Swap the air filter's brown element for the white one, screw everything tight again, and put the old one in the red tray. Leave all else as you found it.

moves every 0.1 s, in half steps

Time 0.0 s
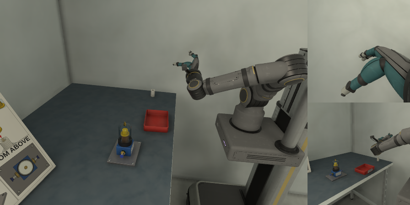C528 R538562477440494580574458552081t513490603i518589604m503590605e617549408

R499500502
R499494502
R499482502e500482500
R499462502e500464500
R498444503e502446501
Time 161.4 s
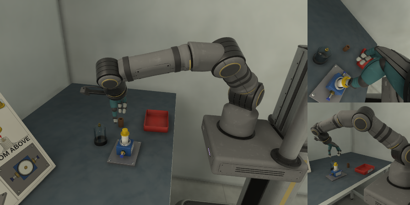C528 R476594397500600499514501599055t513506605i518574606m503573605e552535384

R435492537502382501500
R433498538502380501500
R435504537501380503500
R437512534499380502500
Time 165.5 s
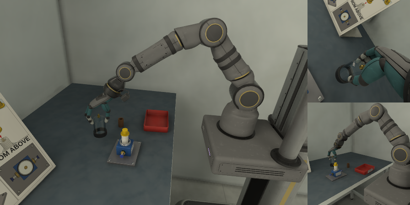C528 R456605407501600501404501473038t512515604i518566605m503565605e550525422

R511376497497390501500
R513376493497382501500
R518382492497378501500
R533398486497376501500
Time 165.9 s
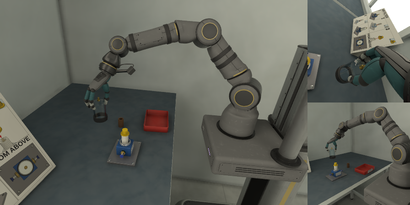C528 R458587406500600501437501422038t512515604i518566605m504565605e549528434

R548420481497376501500
R568448469497376498500
R583472459497378498500
R589496456498378499500
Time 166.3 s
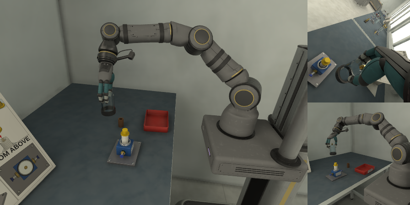C528 R468579401500600501498501400038t512515604i518566605m504565605e543534436

R588518458498378499500
R576540463499384497500
R561558470499394497500
R542566478499412497500t503524494
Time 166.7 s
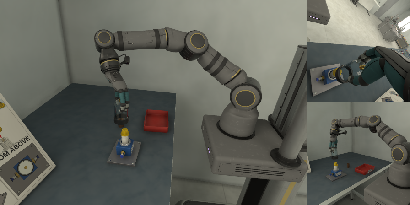C528 R479585395499600500555500417038t512515604i518566605m504565605e539539433

R527566485499432497500
R516552493501454498500
R508538498501472498500
hold
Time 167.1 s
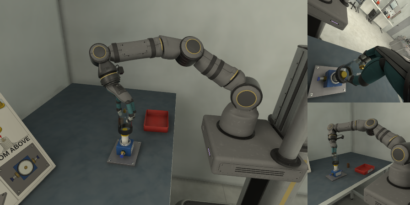C528 R482593394500600500575500434038t513515604i518566605m504565605e535543430

R502510501500494500500
hold
hold
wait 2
R497502501
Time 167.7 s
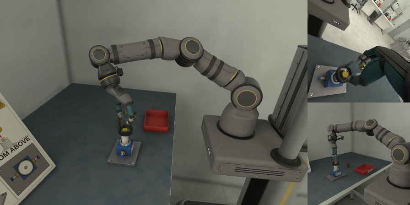C528 R482594394500600500576500435038t513515604i518566605m504565605e535544430

R495504502
R496508502
R496512502
R499514502
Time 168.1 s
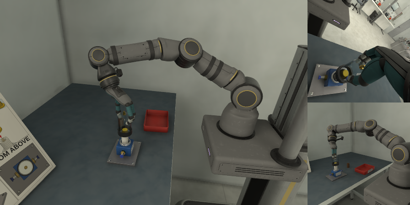C528 R481595394500600500576500435038t513515604i518566605m504565605e534545430

R499516502
R502514501
R501514503
R502514501
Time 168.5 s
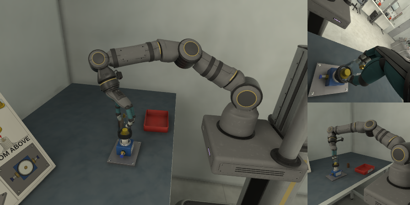C528 R481598394500600500576500435038t513515604i518566605m504565605e534545430

R499514502
R500514500
R500514500
R502516501
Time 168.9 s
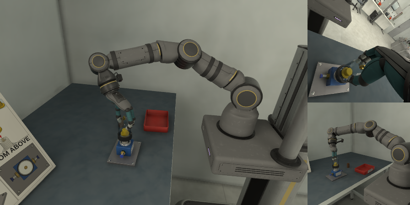C528 R481600394500600500576500435038t513515604i518566605m504565605e534546430

R501516503
R501516503
R499514502
R500514500
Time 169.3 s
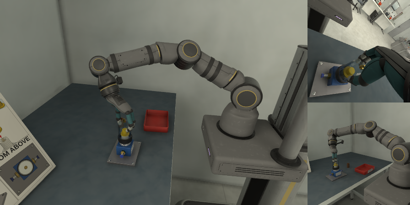C528 R481603394500600500576500435038t513515604i518566605m504565605e533547431

R500514500
R502514501
R502512501
R500498500
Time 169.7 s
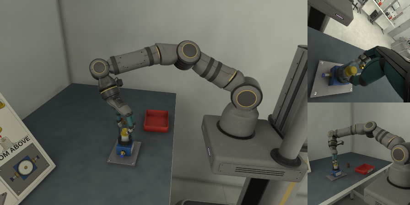C528 R481605394500600500576500435038t513515604i518565605m504565605e533547431

hold
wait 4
R500500500500502500500
R500500500500516500500t502525493m500491497
R503500499500536500500
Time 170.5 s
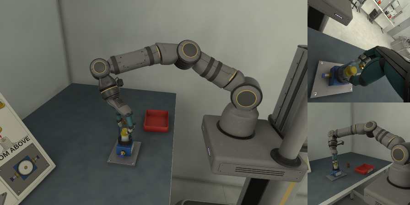C528 R481604394500600500573500432038t513514604i518565605m504565605e534547431

R503500499500570500500
R501500498500602500500
R501500498500626500500
R501500498497638501500
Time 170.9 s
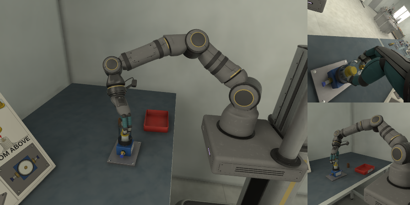C528 R481605394500600501529501404038t513513604i518564605m503564604e541538438

R498500499497642501500
R498500499497644501500
R497500501498644499500
R497500501500642500500t502528493i500485497m500494498
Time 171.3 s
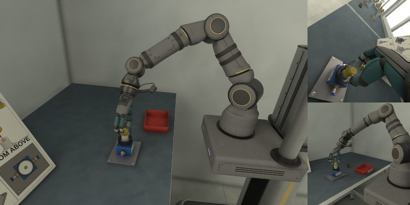C528 R481605394500600500463500407038t513513604i518563605m503563604e556524437

R499502502500632500500
R499502502502618501500
R499502502499606502500
R497500501499592502500
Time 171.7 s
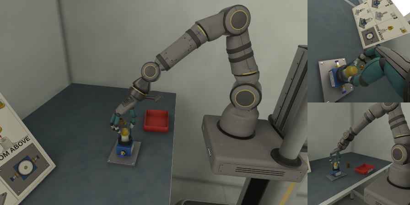C528 R482605394501600500410501457038t511514604i519564605m503564604e566515424

R497500501499582502500
R497500501499576502500
R497500501502578501500
R497500501502586501500t505527493i498484497e509504431
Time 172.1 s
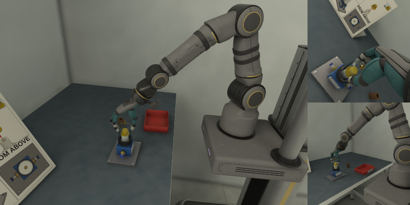C528 R482605394501600498400501498038t511514604i519565605m503565604e570514412

R496500502503598502500
R495500504503612502500
R495500504506626501500
R495500504506636501500
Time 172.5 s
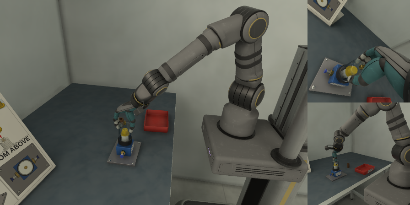C528 R481605394501600497416502555038t513514604i518565605m503564604e569516402

R495500504506642501500
R498500503504642500500
R498500503503644499500
R501500503504644498500
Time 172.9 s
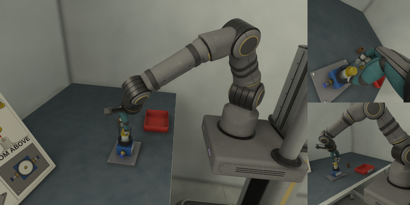C528 R481605394499600498478502598038t513514605i517564605m503564604e561524391

R501500503502644497500t504526494m501493499
R501500503502630497500t502513498i500493499m500497500
R502500501502608497500t501500500i500501500m500500499
R502500501502574497500t500499500m500501500
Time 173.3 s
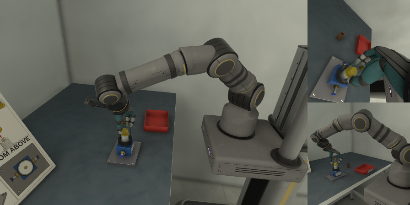C528 R481605395499600499539501592040t512512605i518565605m503564605e548537387

R502500501502542497500t501499500i500502500m500502500
R500500500t501499500i500502500m500502500
Rt501498500i500504500m500504500
Rt501493499i500507500m500507500
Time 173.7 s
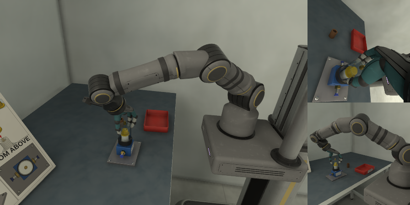C528 R481605395500600500555500583046t512510605i518568605m503568604e544541387

Rt501494500i500505500m500505501
Rt500497500
R502498501500490500500
R502498501500476500500
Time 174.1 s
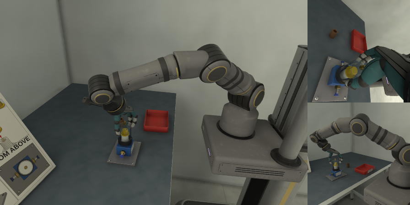C528 R481605394500600500553500585054t513505604i518572605m503572605e544541387

R499498502499446502500t500501500
R499500502500410500500
R499498502500382500500t500501500
R500498500500366500500
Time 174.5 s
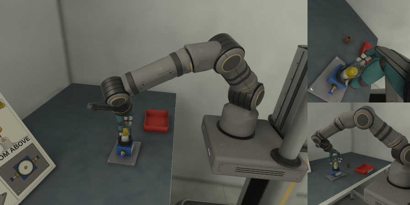C528 R481605395500600500510500599054t513506604i518572605m503572605e551534386

R500498500500358500500
R500500500500356500500
R503500499500354500500
R504500498500356500500
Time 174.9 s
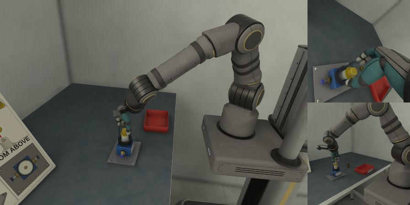C528 R481605395501600500438501578053t513506604i518572605m503572605e564521393

R504500498499360502500
R504500498499366502500
R503498499499376502500
R502498501499394502500
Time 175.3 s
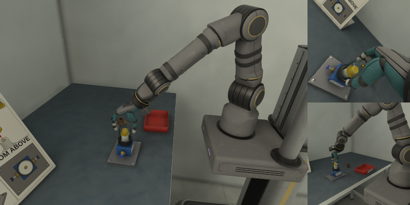C528 R482606394502600500402502518053t513506604i518572605m503572605e570515405

R498496503499410502500
R495496504499422502500
R495496504499426502500
R495496504499424502500
